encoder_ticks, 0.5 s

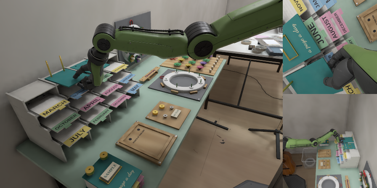R joints 58 27 40 -71 -169, 703 -543 216, 75 -55 -36, -38 9 -92, 15, tips 15 32 124, 23 62 125, 6 62 125, -10 40 66. Torso joints 756. Base. Camera 723 110 518, -32 -78 -53, -91 41 -5
2706,2357,2509,1235,126,15,15,32,124,23,62,125,6,62,125,-10,40,66,756,0,0,2048

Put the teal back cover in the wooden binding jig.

2732,2355,2457,1268,126,15,15,32,124,23,62,125,6,62,126,-10,40,66,756,0,0,2048
